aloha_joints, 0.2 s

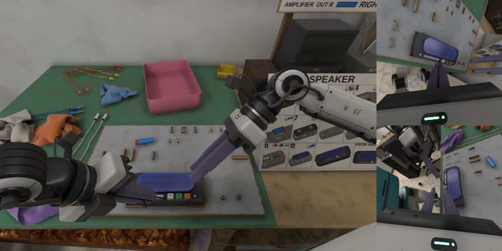R joints 39 63 -41 122 -70 70 -9, 348 -117 154, -8 74 -67, 78 -37 -50, 26. L joints 66 41 -76 128 -107 66 92, 351 -1 104, 9 -53 -84, 12 -83 54, 2. Torso joints 371. Base. Head -19 45. Camera 146 -27 523, 67 -23 -71, -33 -94 0
[1.149, 0.714, -1.329, 2.235, -1.875, 1.159, 1.611, 0.02, 0.689, 1.105, -0.709, 2.133, -1.225, 1.229, -0.150, 0.20, 0.371, 0.000, 0.000, 0.000, -0.339, 0.786]

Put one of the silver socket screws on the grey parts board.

[1.148, 0.707, -1.336, 2.228, -1.881, 1.166, 1.615, 0.00, 0.860, 1.020, -0.875, 2.146, -1.288, 1.292, -0.031, 0.20, 0.373, 0.000, 0.000, 0.000, -0.339, 0.787]
